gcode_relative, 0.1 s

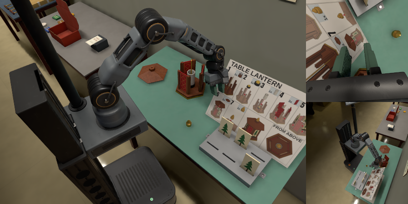R 546 -142 977, -5 -34 -94, -99 13 0, 28. Base. Camera -14 -669 1754, 26 62 -74, 86 -49 -11

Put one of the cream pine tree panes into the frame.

G91 G1 X-7.2 Y-20.3 Z-4.0 A0.1 B0.0 C3.2 S28.0
